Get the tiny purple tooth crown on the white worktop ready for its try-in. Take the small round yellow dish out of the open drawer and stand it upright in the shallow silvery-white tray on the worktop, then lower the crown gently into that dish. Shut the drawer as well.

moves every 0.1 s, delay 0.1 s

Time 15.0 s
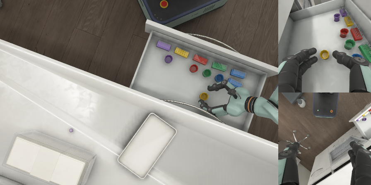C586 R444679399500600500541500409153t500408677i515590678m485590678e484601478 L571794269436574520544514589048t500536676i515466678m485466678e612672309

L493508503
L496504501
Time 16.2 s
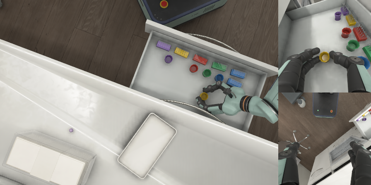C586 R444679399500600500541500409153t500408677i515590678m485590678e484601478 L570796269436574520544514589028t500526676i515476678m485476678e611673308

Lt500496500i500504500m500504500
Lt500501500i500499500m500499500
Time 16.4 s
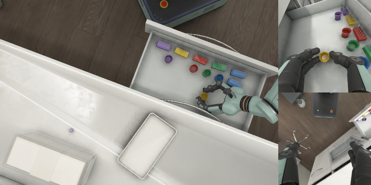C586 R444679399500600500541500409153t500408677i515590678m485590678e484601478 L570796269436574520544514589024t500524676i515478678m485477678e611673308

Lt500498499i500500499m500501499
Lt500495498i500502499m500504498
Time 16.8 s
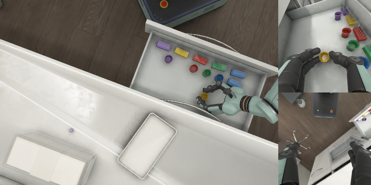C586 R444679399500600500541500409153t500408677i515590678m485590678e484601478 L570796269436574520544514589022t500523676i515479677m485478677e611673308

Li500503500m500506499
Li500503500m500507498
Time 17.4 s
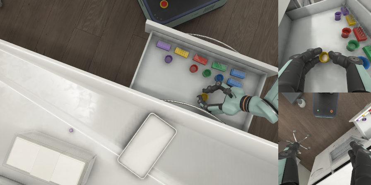C586 R444679399500600500541500409153t500408677i515590678m485590678e484601478 L570796269436574520544514589018t500521676i515484677m485478678e611673309

L500477509501500500500
L500465514502499500500
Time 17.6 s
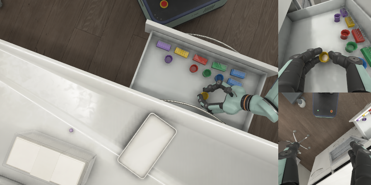C586 R444679399500600500541500409153t500408677i515590678m485590678e484601478 L570792271436574520544514589017t500521676i515485676m485478678e612668310

L498454516503499500500
L496448516503499500500
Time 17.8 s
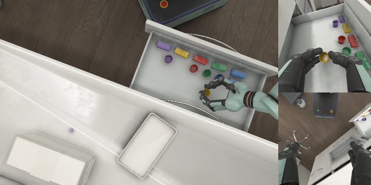C586 R444679399500600500541500409153t500408677i515590678m485590678e484601478 L569779275436574521543512590017t500521676i515485676m485478678e612659312

L492445511502498500500
L488444504502498500500
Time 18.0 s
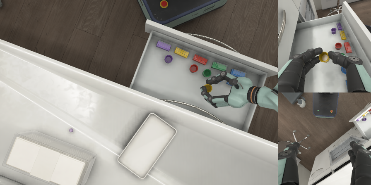C586 R444679399500600500541500409153t500408677i515590678m485590678e484601478 L568771277436574520541511590017t500521676i515485676m485478678e610648316

L484445497501498499500
L480448491
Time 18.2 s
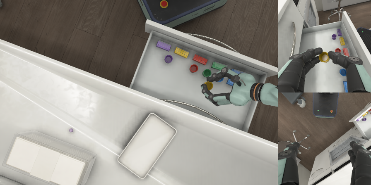C586 R444679399500600500541500409153t500408677i515590678m485590678e484601478 L565759277436575520540510591017t500521676i515485676m485478678e607638320

L476450486501499500500
L474453481501498500500
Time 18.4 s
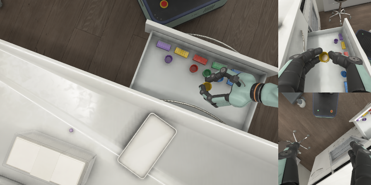C586 R444679399500600500541500409153t500408677i515590678m485590678e484601478 L560748274436575519539510592017t500521676i515485676m485478678e603632322

L472457476500498500500
L469462471499498500500
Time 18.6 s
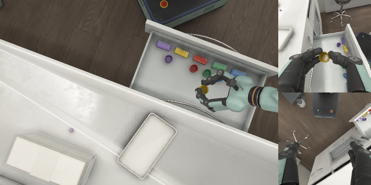C586 R444679399500600500541500409153t500408677i515590678m485590678e484601478 L552737267437575518537510592017t500521676i515485676m485478678e599628324

L466470467499497500500
L464478463499497501500
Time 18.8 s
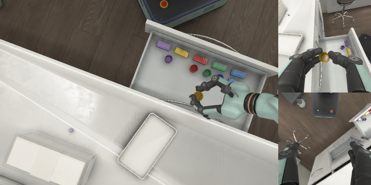C586 R444679399500600500541500409153t500408677i515590678m485590678e484601478 L547732262436575516536510593017t500521676i515485676m485478678e596628323

L463485460498497501500
L462490459498496501500
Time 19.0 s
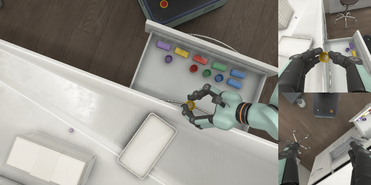C586 R444679399500600500541500409153t500408677i515590678m485590678e484601478 L539728254436575515534511593017t500521676i515485676m485478678e592631320

L462494458499496501500
L462498458499496501500
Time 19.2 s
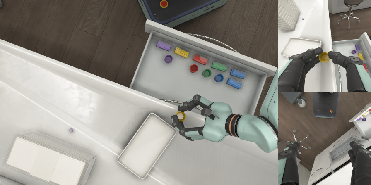C586 R444679399500600500541500409153t500408677i515590678m485590678e484601478 L531727245435575513532511594017t500521676i515485676m485478678e588636315

L463502460498496501500
L467505464498495501500
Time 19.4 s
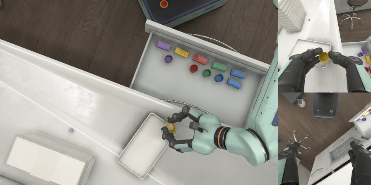C586 R444679399500600500541500409153t500408677i515590678m485590678e484601478 L523727236435575511529512595017t500521676i515485676m485478678e582644311

L473505472498495501500
L481504480498497501500
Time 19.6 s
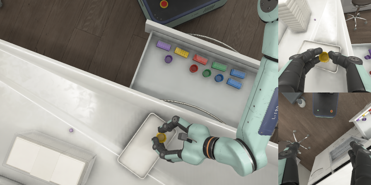C586 R444679399500600500541500409153t500408677i515590678m485590678e484601478 L517728230434575508526513596017t500521676i515485676m485478678e578650307

L489502488498498501500
L496501495
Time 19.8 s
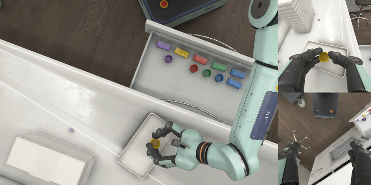C586 R444679399500600500541500409153t500408677i515590678m485590678e484601478 L514729227433574507525514596017t500521676i515485676m485478678e576653306

hold
hold
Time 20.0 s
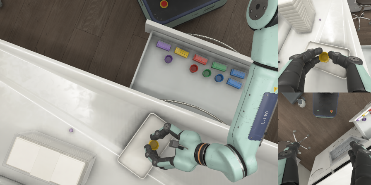C586 R444679399500600500541500409153t500408677i515590678m485590678e484601478 L514729227433574506525514596017t500521676i515485676m485478678e576653306

L500500500
hold
hold
